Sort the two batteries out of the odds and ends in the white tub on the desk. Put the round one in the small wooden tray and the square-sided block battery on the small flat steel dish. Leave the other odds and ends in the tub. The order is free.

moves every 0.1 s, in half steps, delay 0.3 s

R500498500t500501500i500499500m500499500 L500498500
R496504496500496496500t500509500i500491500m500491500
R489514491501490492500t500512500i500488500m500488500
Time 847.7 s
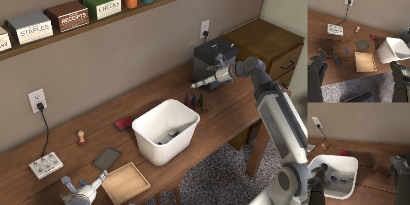C540 R558702538431556546558503582126t500425646i512574647m488574647e606674487 L451719409490558581583460539126t500575645i512426647m488426647e482686357

R479526485501482486500t500511500i500489500m500489500 L502498498
R471534480501476482500t500508499i500490499m500490499
R467540478501470480500t500507500i500489500m500489500
R467540478503468480500t500506500i500489500m500489500
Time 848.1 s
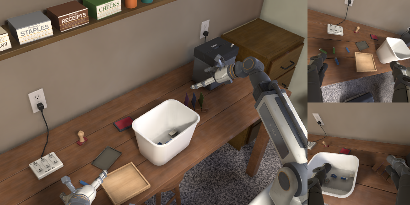C540 R556704538432559543554501584112t500435646i512564647m488564647e605674488 L451719409490558581583460539126t500575645i512426647m488426647e482686357

R465540478501468482500t500506500i500488500m500488500
R466540476501470482500t500507500i500489500m500489500
R467542478501468484500t500508500i500489500m500489500
R467542478501468484500t500508500i500490500m500490500
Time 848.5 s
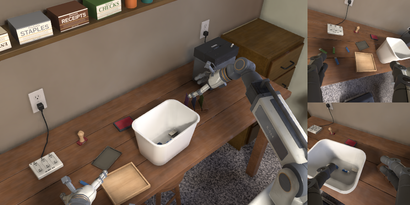C540 R551711534433567532539495592093t500442646i512553647m488553647e599676491 L451719409490558581583460539126t500575645i512426647m488426647e482686357

R465542478501468486500t500509500i500495500m500495500
R466542476501466486500t500509500i500495500m500495500
R467540478499466486500t500509500
R467540478499466488500t500501500i500496500m500496500
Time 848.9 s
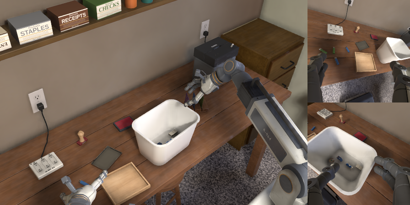C540 R544720529435574518517491598072t500451646i512540647m488540647e592680495 L451719409490558581583461539126t500575645i512426647m488426647e482686357

R465540478499466490500t500509498i500490498m500490498
R465542478499466490500t500503499i500498499m500498499
R467542478499466490500t500510498i500495499m500495499
R467542478499466492500t500500501i500505501m500505501
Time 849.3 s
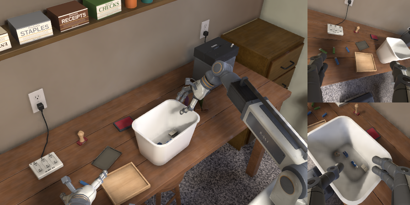C540 R536730524441580501490491599058t500460646i512535647m488535647e584684500 L451719409490558581583460539126t500575645i512426647m488426647e482686357

R467542478498466494500
R467542478496466496500
R467544478496466496500t500498500
R467544478496466496500
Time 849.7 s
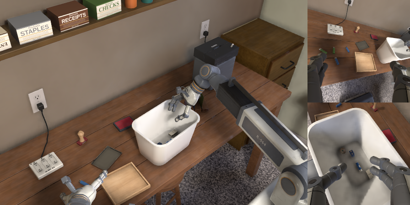C540 R529739520447584487466493594049t500466645i512532646m488532646e574689505 L451719409490558581583460539126t500575645i512426647m488426647e482686357

R469544478496468496500
R471544478496470498500
R475548480496474500500
R479550483496478500500
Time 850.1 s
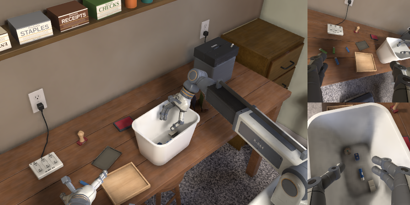C540 R522749515455585473445497583054t500463645i512535647m488535647e564696510 L451719409490558581583460539126t500575645i512426647m488426647e482686357

R485550487498486500500
R491546489
R496532494500498500500
hold
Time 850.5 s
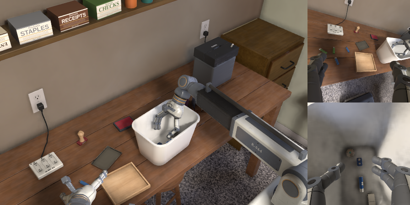C540 R517759511461584463431500573055t500463645i512535647m488535647e556704513 L451719409490558581583460539126t500575645i512426647m488426647e482686357

R500502500
hold
hold
hold
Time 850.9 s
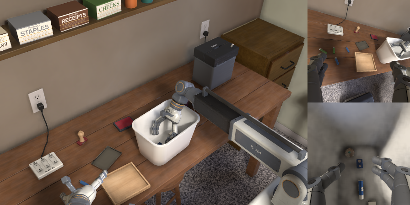C540 R516764510462584462430500571055t500463645i512535647m488535647e554710513 L451719409490558581583460539126t500575645i512426647m488426647e482686357

hold
R502494500
hold
hold
R502496498
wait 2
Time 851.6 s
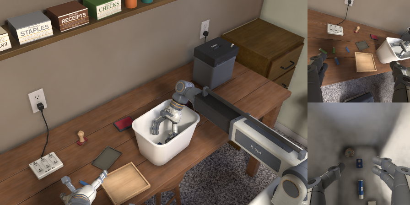C540 R516764510462584463430500572055t500463645i512535647m488535647e554710513 L451719409490558581583460539126t500575645i512426647m488426647e482686357

R498522498t500505500i500495500m500495500
R494546498t500511500
R492562495t500510500i500495500m500495500
R492558493t500505500i500495500m500495500
R496544494t500505500i500495500m500495500
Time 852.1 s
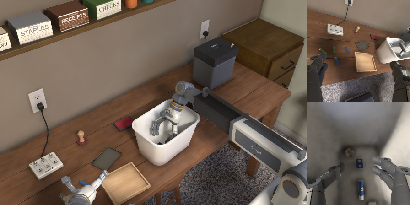C540 R516767510462584463430500572051t500465645i512533647m488533647e554711513 L451719409490558581583460539126t500575645i512426647m488426647e482686357

R498528496t500505500i500495500m500495500
R500512498t500505500i500495500m500495500
R500504498t500505500i500495500m500495500
Rt500505500i500495500m500495500
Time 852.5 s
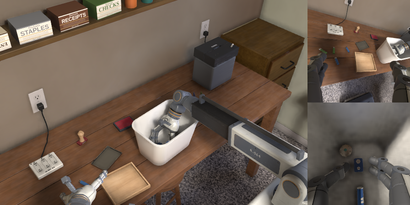C540 R514777509462584462430500572038t500473645i512528647m488528647e552721512 L451719409490558581583460539126t500575645i512426647m488426647e482686357

Rt500505500i500495500m500495500
Rt500505500i500495500m500495500
Rt500505500i500495500m500495500
Rt500505500i500495500m500495500
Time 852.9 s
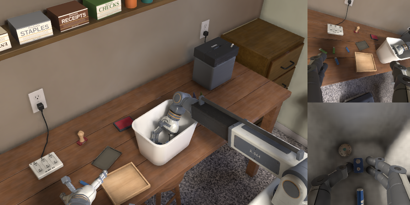C540 R514779509462584463430500572024t500480645i512522647m488522647e552723512 L451719409490558581583460539126t500575645i512426647m488426647e482686357

Rt500505500i500495500m500495500
Rt500501499i500499499m500499499
Rt500505497i500496498m500496498
Rt500509496i500493497m500493497
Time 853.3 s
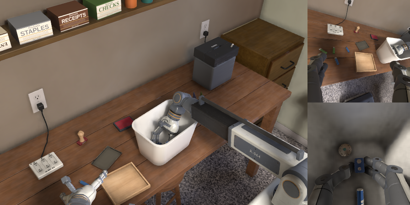C540 R514779509462584463430500572015t500485646i512517647m488517647e552723512 L451719409490558581583460539126t500575645i512426647m488426647e482686357

Rt500511495i500492497m500492497
Rt500510496
R502494500m500492497
R502482500i500492497
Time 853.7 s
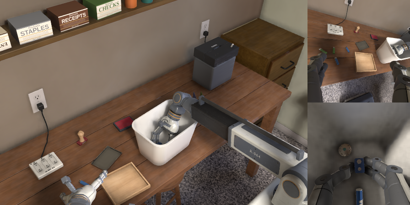C540 R514779509462584463430500572014t500486645i512516646m488516646e552723512 L451719409490558581583460539126t500575645i512426647m488426647e482686357

R504464502
R502436502500502500500
R498414504500506498500
R484398499502514498500
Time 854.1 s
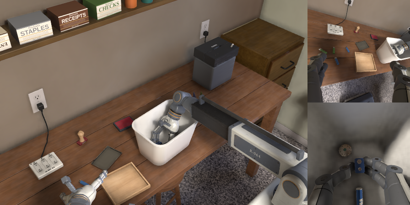C540 R514777509462584463430500572013t500486645i512516646m488516646e552722512 L451719409490558581583460539126t500575645i512426647m488426647e482686357

R474398494502520496500
R474418492502518496500
R480444495500514498500
R488472495500508500500
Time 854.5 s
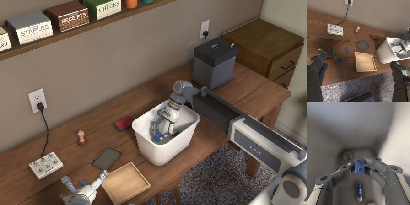C540 R512760510460585466435500576013t500486645i512516646m488516646e552709511 L451719409490558581583460539126t500575645i512426647m488426647e482686357

R496488498
hold
hold
hold
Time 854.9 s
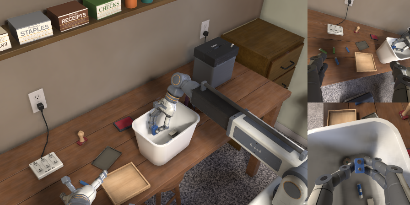C540 R509751509459586470442501581013t500486645i512516646m488516646e549698508 L451719409490558581583460539126t500575645i512426647m488426647e482686357

R500494500
R490476497500506500500
R476456492502514498500
R459432487502524496500
R445420482502532496500
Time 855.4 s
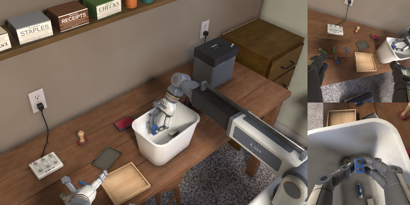C540 R508751509459586470442501581013t500486645i512516646m488516646e549698508 L451719409490558581583460539126t500575645i512426647m488426647e482686357

R433422479502536498500
R428436475502538498500
R424458475502540500500
R422482473502540500500
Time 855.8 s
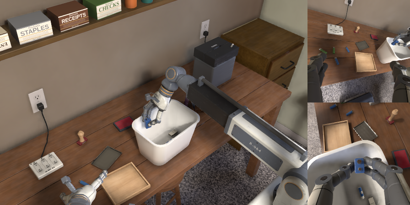C540 R499738507456587479457501590013t500486645i512516646m488516646e544688503 L451719409490558581583460539126t500575645i512426647m488426647e482686357

R424510471502540502500
R424532469502540502500
R428556469502540504500
R430572469500538506500
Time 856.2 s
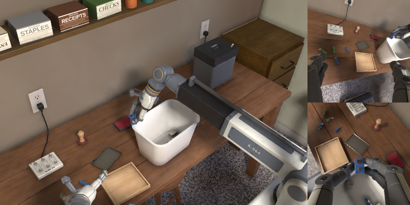C540 R483731503453588492483500599013t500486645i512516646m488516646e533681493 L451719409490558581583460539126t500575645i512426647m488426647e482686357

R438586472500536506500
R444592476500532506500
R449598478502530506500
R455600481502526506500
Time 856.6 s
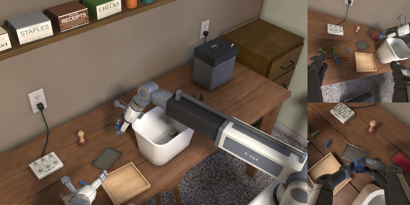C540 R468743498451587505510499600013t500486645i512516646m488516646e521690482 L451719409490558581583460539126t500575645i512426647m488426647e482686357

R465598484500520506500
R477592490500514504500
R488574495500508502500
R494552498
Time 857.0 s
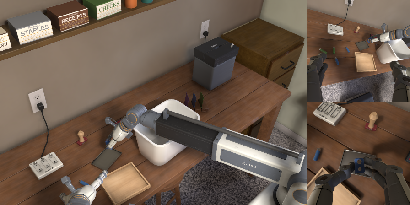C540 R458763494450585516529499596013t500486645i512516646m488516646e511707473 L451719409490558581583460539126t500575645i512426647m488426647e482686357

R498532500
R500518500
R502508500
hold
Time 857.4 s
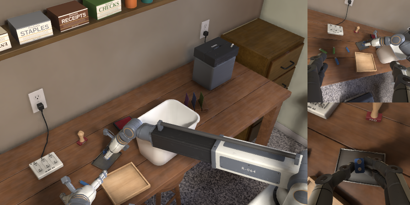C540 R455777493449584518534500594013t500486645i512516646m488516646e508721471 L451719409490558581583460539126t500575645i512426647m488426647e482686357

hold
R502498500t500507497i500494498m500494498
Rt500502499i500498499m500498499
Rt500499500i500501500m500501500
Rt500498500i500502500m500502500
Rt500497500i500503500m500503500
R502494500t500496500i500504500m500504500
R502480500t500491500i500507500m500507500
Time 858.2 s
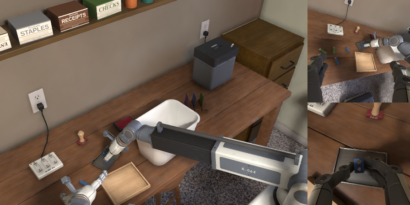C540 R455779493449584518534500594016t500484645i512517646m488517646e508723471 L451719409490558581583460539126t500575645i512426647m488426647e482686357

R504460500
R510430501502498498500
R518406503504494496500t500499500i500499500m500499500
R529390510507486490500t500501500
R541390519507480484500i500498500
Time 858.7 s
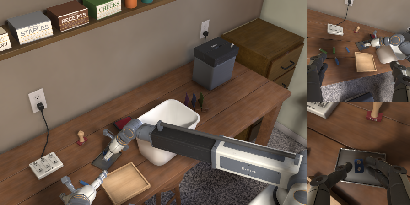C540 R455776494449584518534500594029t500477645i512523646m488523646e508721471 L451719409490558581583460539126t500575645i512426647m488426647e482686357

R552394526509472481500
R560402528510468479500
R566414531510466477500
R570426531510466477500
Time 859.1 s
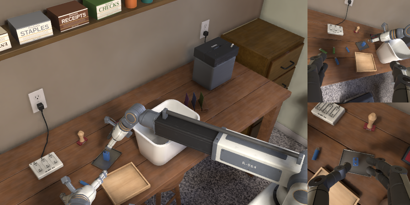C540 R460757495453587517525495597030t500476645i512523646m488523646e511703473 L451719409490558581583460539126t500575645i512426647m488426647e482686357

R574444531508466476500
R580462532506466478500
R584482534506466478500
R588496532504464478500
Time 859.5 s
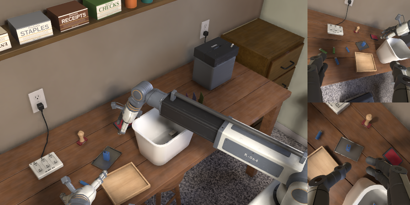C540 R473740501464592513501486599029t500476645i512522646m488522646e517686479 L451719409490558581583460539126t500575645i512426647m488426647e482686357

R592514534504464478500
R594528535502464478500
R594544537501464480500
R594554537499464480500
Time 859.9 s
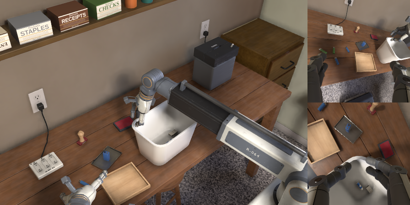C540 R488735506474596510479484596029t500476645i512522646m488522646e525680486 L451719409490558581583460539126t500575645i512426647m488426647e482686357

R590564538499464480500
R585570540497466480500
R575580539497468484500
R564584534497474486500
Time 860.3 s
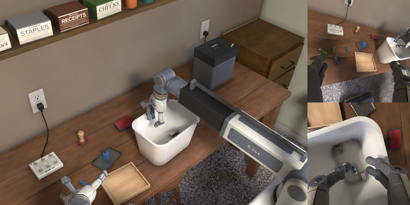C540 R509744513487599505451489586029t500476645i512522646m488522646e535686493 L451719409490558581583460539126t500575645i512426647m488426647e482686357

R541576521499482490500
R517556509
R504530500
R502510500
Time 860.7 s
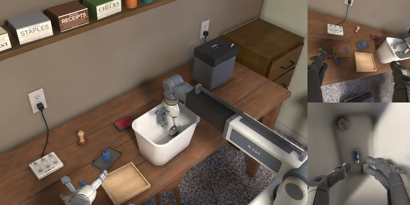C540 R525760520498600501432498574029t500476645i512522646m488522646e543698501 L451719409490558581583460539126t500575645i512426647m488426647e482686357

hold
hold
hold
R500520498
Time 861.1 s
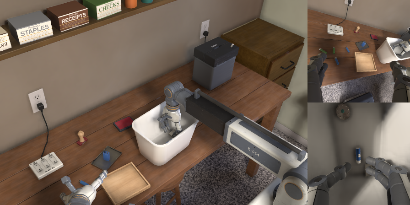C540 R527768522500600500430500571029t500476645i512522646m488522646e543705502 L451719409490558581583460539126t500575645i512426647m488426647e482686357

R500546496
R500562496
R500560500t500503500i500497500m500497500
R502546500t500504500i500496500m500496500
R502530500
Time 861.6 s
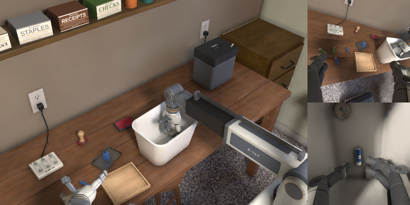C540 R527772521500600500430500571029t500476645i512522646m488522646e543709502 L451719409490558581583460539126t500575645i512426647m488426647e482686357

R502512500t500504500i500496500m500496500
Rt500504500i500496500m500496500
Rm500496500
Rt500504500i500496500m500496500
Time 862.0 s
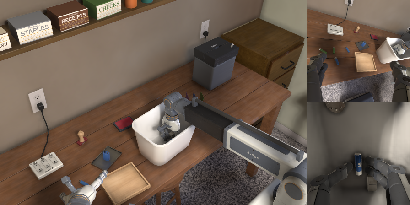C540 R527782521500600500430500571023t500479645i512519646m488519646e543717502 L451719409490558581583460539126t500575645i512426647m488426647e482686357

Rt500504500i500496500m500496500
Ri500496500m500496500
Ri500496500m500496500
Ri500499500m500499500
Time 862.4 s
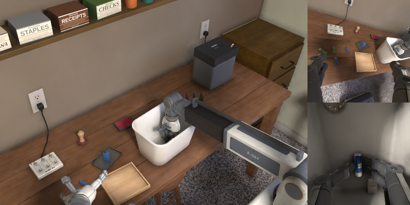C540 R527783521500600501430500571014t500484645i512515646m488515646e543718503 L451719409490558581583460539126t500575645i512426647m488426647e482686357

Rt500506498i500497499m500497499
R502490498t500510496i500494497m500494497
R502476498t500510496i500493497m500493497
R498452496t500511496i500492497m500492497
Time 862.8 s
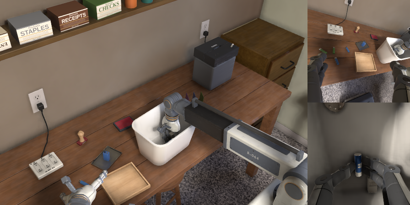C540 R527783521500600501430500571011t500485645i512513647m488513647e543718503 L451719409490558581583460539126t500575645i512426647m488426647e482686357

R493424491t500510496
R485404481
R476398468m500492497
R473410462
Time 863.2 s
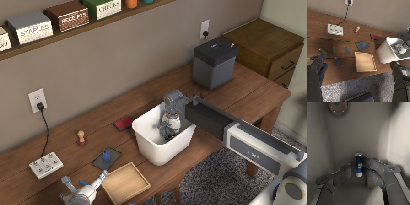C540 R526777521500600501430500571008t500487645i512513646m488512646e543714502 L451719409490558581583460539126t500575645i512426647m488426647e482686357

R476432466
R486458477
R493480489
hold
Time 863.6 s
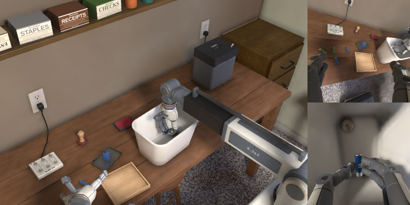C540 R522758515500600501430499571008t500487645i512513646m488512646e540699497 L451719409490558581583460539126t500575645i512426647m488426647e482686357

hold
hold
hold
hold
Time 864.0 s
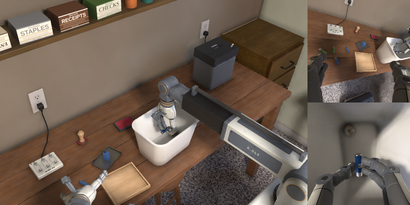C540 R520755513500600501430500571008t500487645i512513646m488512646e538694495 L451719409490558581583460539126t500575645i512426647m488426647e482686357

R493480487
R482460473
R465436453
R456426441
R447424430
R441432424
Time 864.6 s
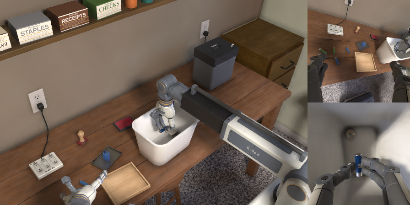C540 R517750510500600501430500571008t500487645i512513646m488512646e537692493 L451719409490558581583460539126t500575645i512426647m488426647e482686357

R436450417
R432470413
R432498411
R434522413
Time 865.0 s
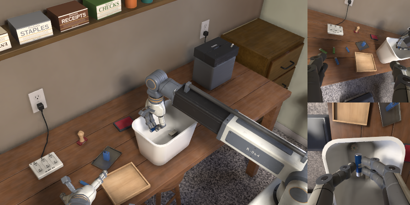C540 R508738498500600501430500571008t500487645i512513646m488512646e527680483 L451719409490558581583460539126t500575645i512426647m488426647e482686357

R439550420
R445568428
R452582437
R458590443
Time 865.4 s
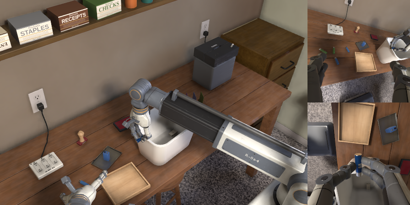C540 R492737479500600501430500571008t500487645i512513646m488512646e515679469 L451719409490558581583460539126t500575645i512426647m488426647e482686357

R463596449
R469600456
R478600466
R486596477
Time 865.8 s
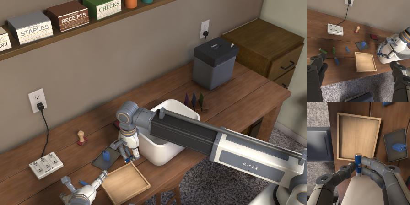C540 R482752468501600501430500571008t500487645i512513646m488512646e505692458 L451719409490558581583460539126t500575645i512426647m488426647e482686357

R493578487
R498556494
R500534498
R502522500
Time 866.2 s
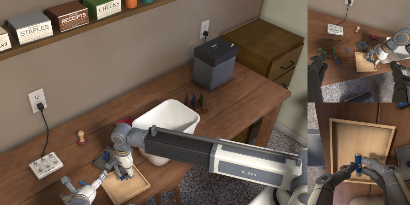C540 R477775461500600501430500571008t500487645i512513646m488512646e500709453 L451719409490558581583460539126t500575645i512426647m488426647e482686357

hold
hold
R502498500
hold
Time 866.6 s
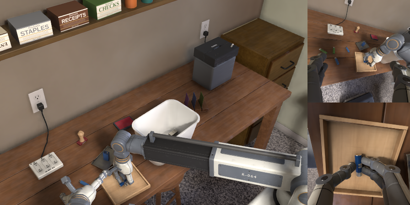C540 R476782461500600501430500571008t500487645i512513646m488512646e500717452 L451719409490558581583460539126t500575645i512426647m488426647e482686357

hold
Rt500505498i500496498m500496498
R502496500t500499500i500499500m500499500
Rt500498500i500502500m500502500
Rt500497500i500503500m500503500
Rt500497500i500504500m500504500
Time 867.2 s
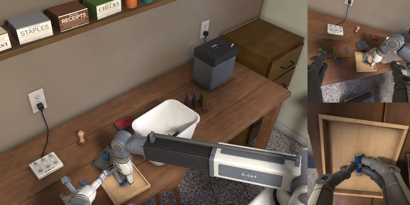C540 R476782461500600501430500571009t500487645i512513646m488513646e500717452 L451719409490558581583460539126t500575645i512426647m488426647e482686357

R502494500t500493500i500508500m500508500
R502484500t500493500
R502468500
R502444500500500502500m500503500
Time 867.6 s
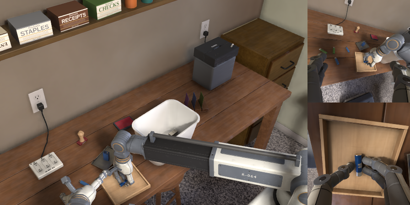C540 R476782461500600501430500571016t500483645i512516646m488516646e500717452 L451719409490558581583460539126t500575645i512426647m488426647e482686357

R504424498502500506500
R510410497505500514500i500501500
R514404495508500525500
R519408493510500531500
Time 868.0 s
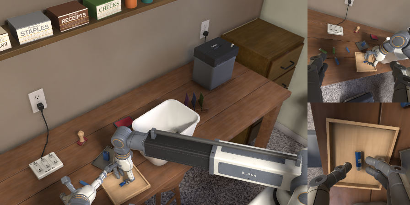C540 R476775461499600501430499571028t500477645i512522646m488522646e500713452 L451719409490558581583460539126t500575645i512426647m488426647e482686357

R519418493510500531500
R516438495508500525500
R510458497505500518500
R506478498
